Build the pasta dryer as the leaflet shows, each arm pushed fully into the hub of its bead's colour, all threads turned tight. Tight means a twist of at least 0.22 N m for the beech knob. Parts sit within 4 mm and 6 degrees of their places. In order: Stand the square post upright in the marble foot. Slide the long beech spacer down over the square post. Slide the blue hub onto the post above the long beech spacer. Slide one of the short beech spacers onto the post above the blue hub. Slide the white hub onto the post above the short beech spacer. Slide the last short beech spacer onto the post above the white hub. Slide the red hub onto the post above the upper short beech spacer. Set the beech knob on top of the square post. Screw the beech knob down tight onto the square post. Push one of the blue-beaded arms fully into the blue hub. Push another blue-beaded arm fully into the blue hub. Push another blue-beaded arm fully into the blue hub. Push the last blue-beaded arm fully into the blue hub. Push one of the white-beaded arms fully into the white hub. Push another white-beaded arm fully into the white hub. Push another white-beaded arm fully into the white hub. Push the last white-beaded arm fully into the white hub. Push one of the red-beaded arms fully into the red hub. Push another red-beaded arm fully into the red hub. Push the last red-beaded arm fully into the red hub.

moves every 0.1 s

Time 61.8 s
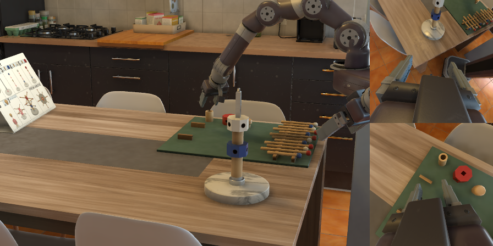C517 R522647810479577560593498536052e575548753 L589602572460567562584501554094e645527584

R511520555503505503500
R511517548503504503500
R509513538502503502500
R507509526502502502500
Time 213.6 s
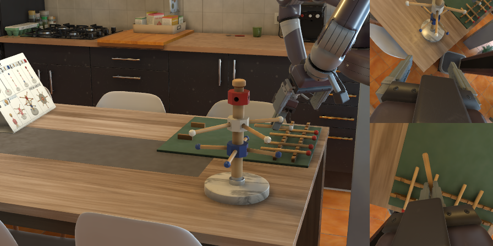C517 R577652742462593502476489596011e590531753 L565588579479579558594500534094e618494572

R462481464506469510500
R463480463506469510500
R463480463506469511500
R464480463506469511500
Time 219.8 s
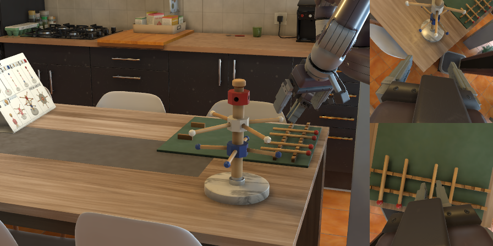C517 R601653771451587507504494600026e628534770 L565588579479579558594500534094e618494572

R534515536495523494500
R528512529496519495500
R522509522497515496500
R515506515498511497500
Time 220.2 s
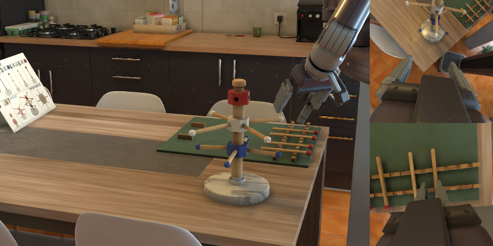C517 R612658781458590513529500596026e636537771 L565588579479579558594500534094e618494572

R509503509499506498500
R505501504500503499500
hold
R500499499
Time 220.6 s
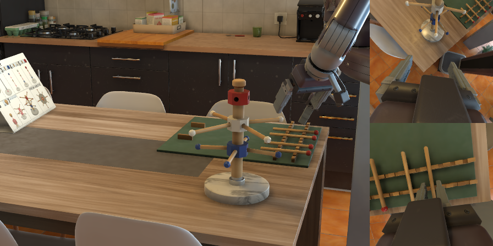C517 R614659783460590514533500594026e638538771 L565588579479579558594500534094e618494572

hold
hold
hold
R496507501
R491515502
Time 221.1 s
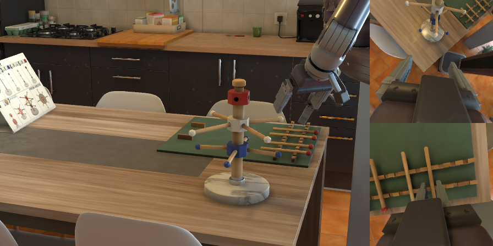C517 R613660783460590514533500594026e637539771 L565588579479579558594500534094e618494572

R489519502
R490518503
R493516502
R495512501500500500474
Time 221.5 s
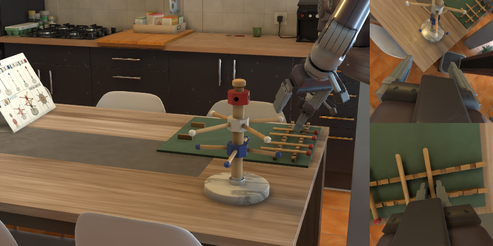C517 R609669785460590514533500595026e633547771 L565588579479579558594500534094e618494572

R497506501
hold
hold
R500498500
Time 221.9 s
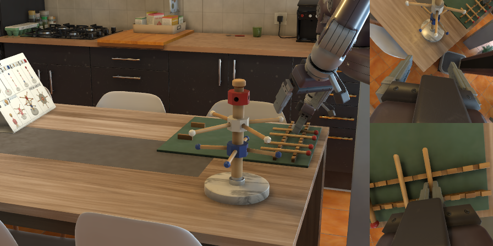C517 R608670785460590514533500595011e632549771 L565588579479579558594500534094e618494572

R500487499
R497475495500498500500
R488466482499491500500
R477463467497484500500
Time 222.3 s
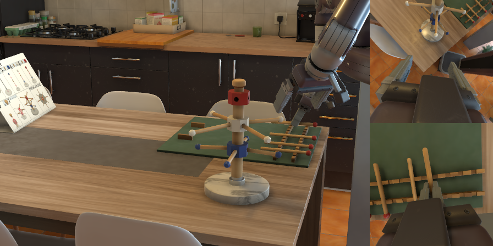C517 R604659780459591510525500597011e630540771 L565588579479579558594500534094e618494572

R470465458496479500500
R467468453496477500500
R466468451496476500500
R467468450497475500500
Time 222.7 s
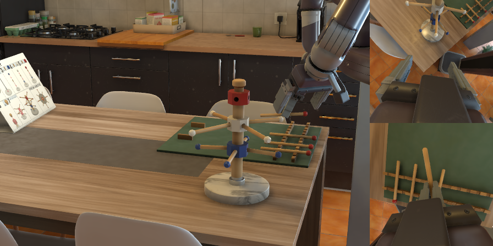C517 R590646762460591493492505600011e616525767 L565588579479579558594500534094e618494572

R469469450497476500500
R471469450497477500500
R471468449497476500500
R471469449498476501500
